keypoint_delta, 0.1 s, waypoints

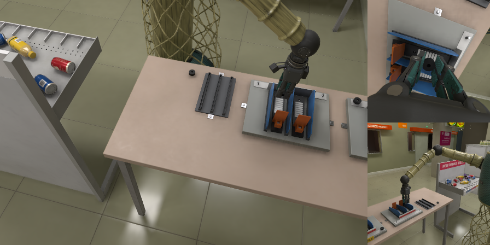R 385 862 731, -1 100 1, 25 -1 97, 26. Base. Camera 990, 0 83 56, 100 -1 0

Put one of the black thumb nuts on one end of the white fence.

R585487522507499523494500475 B500500500
